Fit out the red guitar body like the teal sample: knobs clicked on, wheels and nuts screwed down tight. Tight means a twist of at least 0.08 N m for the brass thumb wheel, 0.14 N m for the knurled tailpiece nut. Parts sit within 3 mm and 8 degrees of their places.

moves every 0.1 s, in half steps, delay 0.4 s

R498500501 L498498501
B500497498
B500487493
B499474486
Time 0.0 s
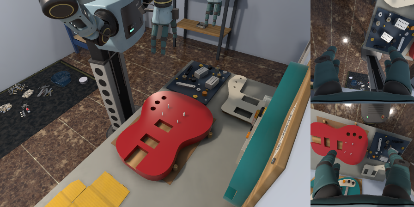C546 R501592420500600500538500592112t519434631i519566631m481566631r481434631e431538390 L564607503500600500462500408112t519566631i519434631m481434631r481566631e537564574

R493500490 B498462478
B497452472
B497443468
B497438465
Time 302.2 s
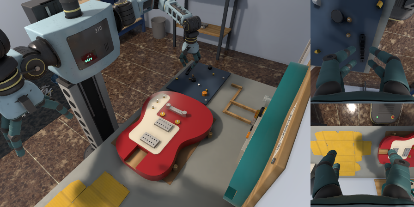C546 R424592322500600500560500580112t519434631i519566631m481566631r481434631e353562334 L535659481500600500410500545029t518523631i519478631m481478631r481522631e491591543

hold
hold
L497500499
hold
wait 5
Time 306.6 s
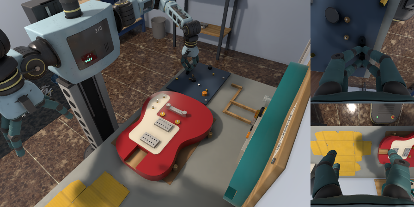C546 R424592322500600500560500580112t519434631i519566631m481566631r481434631e352562334 L535663480500600499410500544000t518507631i519492631m481492631r481507631e492591542

L443460342500432500500
L440468334500428500500
L438476329498428501500e599450353
L437480327498428501500e585450335
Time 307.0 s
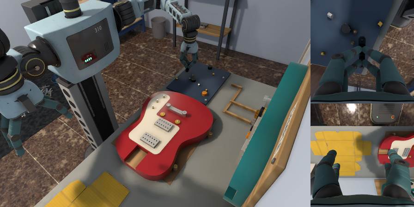C546 R424592322500600500560500580112t519434631i519566631m481566631r481434631e352562334 L532654471500600499405500532000t518507631i519492631m481492631r481507631e497590539

L436484325498428501500
L438488324498426501500
L437492323496426502500
L439498322496426502500
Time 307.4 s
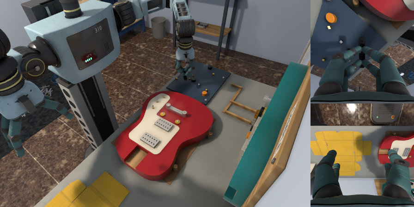C546 R424592322500600500560500580112t519434631i519566631m481566631r481434631e352562334 L522648442500600500401501490000t518507631i519492631m481492631r481507631e517581514

L440504330496430500500
L446510343496436500500e477504334
L455518371497448499500e471506367
L467522405496462500500
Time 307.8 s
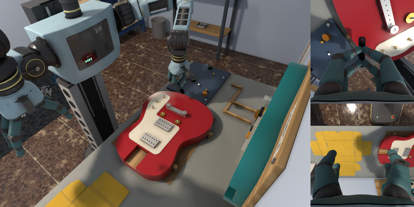C546 R424592322500600500560500580112t519434631i519566631m481566631r481434631e352562334 L514646418500600501410501456000t518507631i519492631m481492631r481507631e523577492

L481522443496476500500
L492514471
L498508490
hold
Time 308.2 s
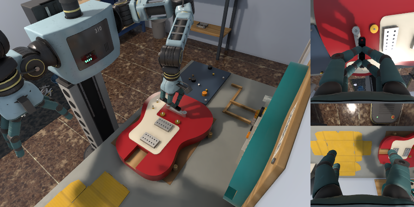C546 R424592322500600500560500580112t519434631i519566631m481566631r481434631e352562334 L505648390500600501434501425000t518507631i519492631m481492631r481507631e520577461

hold
hold
hold
hold
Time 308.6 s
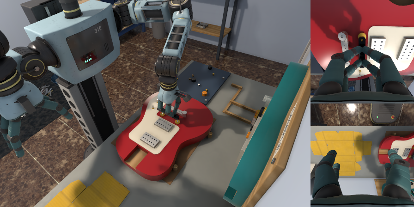C546 R424592322500600500560500580112t519434631i519566631m481566631r481434631e352562334 L503650385500600500440500420000t518507631i519492631m481492631r481507631e519578458

L500498504
L500498506
hold
hold
hold
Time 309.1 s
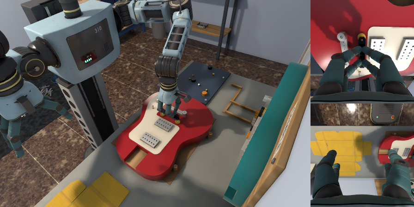C546 R424592322500600500560500580112t519434631i519566631m481566631r481434631e352562334 L503650384500600499440499420000t518507631i519492631m481492631r481507631e519579458

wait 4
L501502502
L503506501
L503508501500502500500
L501510502
L501508502
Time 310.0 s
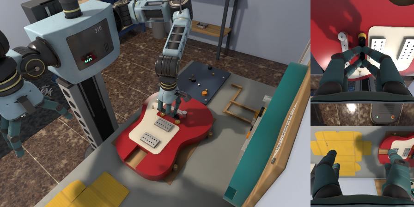C546 R424592322500600500560500580112t519434631i519566631m481566631r481434631e352562334 L503650385500600499440499420000t518507631i519492631m481492631r481507631e519579458

L499508503500500500500
L499508503
L499508503
hold
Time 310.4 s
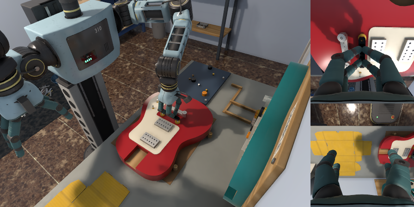C546 R424592322500600500560500580112t519434631i519566631m481566631r481434631e352562334 L503652384500600499439500421000t518507631i519492631m481492631r481507631e519579458

hold
hold
hold
L499506503
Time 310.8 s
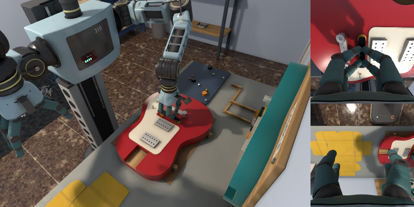C546 R424592322500600500560500580112t519434631i519566631m481566631r481434631e352562334 L503653384500600500439500421000t518507631i519492631m481492631r481507631e519580458

L499512503
hold
hold
hold
L501502502t500490495m500515492
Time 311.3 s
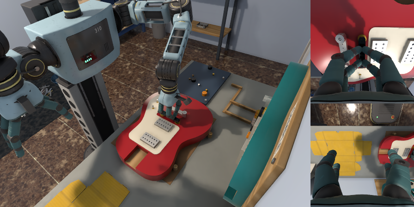C546 R424592322500600500560500580112t519434631i519566631m481566631r481434631e352562334 L503654384500600500439500421000t518507631i519492631m481492631r481507631e519580458

Lt500495497i500509495m500509495r500492495
Lt500506499i500497499m500496499r500504499
Lt500513500i500488500m500488500r500513500
Lt500514501i500486501m500486501r500515501
Li500486501m500487501r500511501
Li500494500m500494500
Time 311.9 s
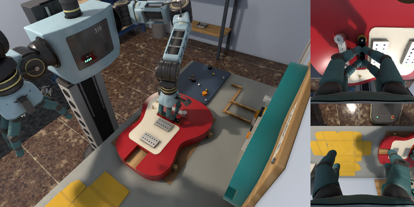C546 R424592322500600500560500580112t519434631i519566631m481566631r481434631e352562334 L503655384500600500439500421000t518508630i519492630m481492630r481508630e519581457

Lt500501500i500499500m500499500r500501500
L499496503
L499490503
L500480504
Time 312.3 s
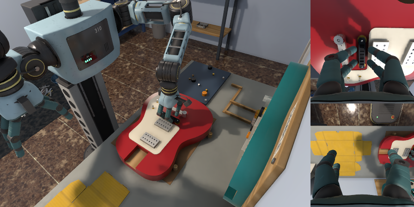C546 R424592322500600500560500580112t519434631i519566631m481566631r481434631e352562334 L504655384500600500439500421026t518521631i519479631m481479631r481521631e519581457

L504466516500498500500
L511456532500494500500
L525458565500486500500
L540466601500480500500
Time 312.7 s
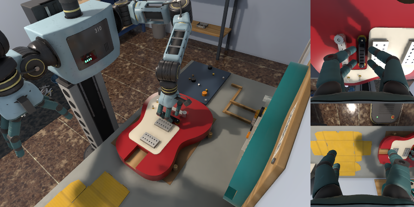C546 R424592322500600500560500580112t519434631i519566631m481566631r481434631e352562334 L503654384500600500439500421026t518521631i519479631m481479631r481521631e519581457

L552480630500474500500
L559490647502470499500
L560500655503468501500e505496654
L561506659503468501500
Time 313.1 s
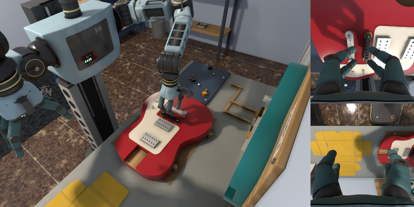C546 R424592322500600500560500580112t519434631i519566631m481566631r481434631e352562334 L507648392500600499444499417026t518521631i519479631m481479631r481521631e521577466

L561512659503468501500
L561518659503468501500
L561526657503468501500
L559534653503468501500
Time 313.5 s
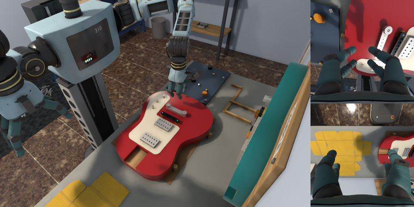C546 R424592322500600500560500580112t519434631i519566631m481566631r481434631e352562334 L515647412500600499456499410026t518521631i519479631m481479631r481521631e524576484

L556542639502470499500
L547548619504476498500
L534548588504482498500
L522546558
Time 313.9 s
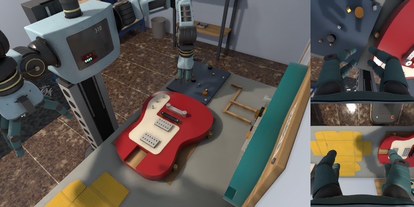C546 R424592322500600500560500580112t519434631i519566631m481566631r481434631e352562334 L526650439500600499474499403026t518521631i519479631m481479631r481521631e517581515

L510532530502494499500
hold
hold
hold
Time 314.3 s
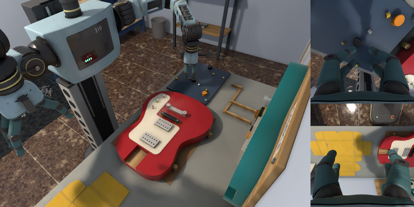C546 R424592322500600500560500580112t519434631i519566631m481566631r481434631e352562334 L532657454500600500485499401026t518521631i519479631m481479631r481521631e511585525

hold
hold
hold
hold
L497498499
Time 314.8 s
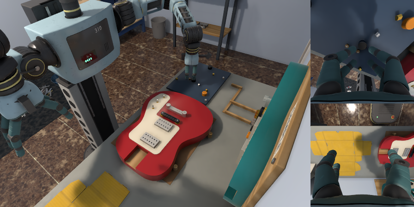C546 R424592322500600500560500580112t519434631i519566631m481566631r481434631e352562334 L533660457500600500487500401026t518521631i519479631m481479631r481521631e509587527

hold
hold
L498500501
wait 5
L499510503t500504500i500496500m500496500r500504500
L499522503
L499532503
L499534503
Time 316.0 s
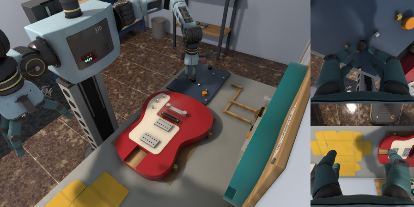C546 R424592322500600500560500580112t519434631i519566631m481566631r481434631e352562334 L533660457500600500487500401026t518521631i519479631m481479631r481521631e509587527

L499526503
hold
hold
L498500501
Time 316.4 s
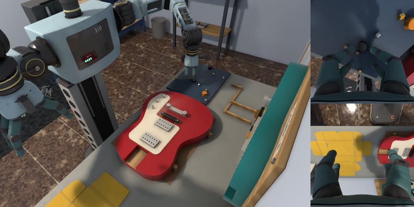C546 R424592322500600500560500580112t519434631i519566631m481566631r481434631e352562334 L533663457500600500487500401033t518525631i519476631m481476631r481524631e510587527

hold
hold
Lt500494500i500505500m500505500r500495500
hold
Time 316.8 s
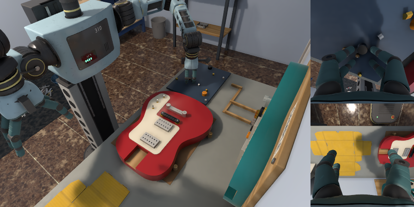C546 R424592322500600500560500580112t519434631i519566631m481566631r481434631e352562334 L533666457500600500487500401034t518525631i519475631m481475631r481525631e510588526

Lt500494500i500505500m500505500r500495500
Lt500494500i500505500m500505500r500495500
Lt500494500i500505500m500505500r500495500
Lt500499500i500501500m500505500r500495500
Lm500505500r500495500
Lm500505500r500495500
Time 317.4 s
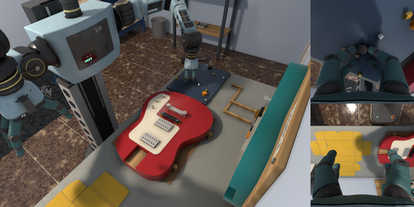C546 R424592322500600500560500580112t519434631i519566631m481566631r481434631e352562334 L533666457500600500487500401023t518519631i519480631m481480631r481520631e510588526

Li500501499m500505500r500495500
Lm500505500r500495500
Lm500505500r500495500
Lm500505500r500495500
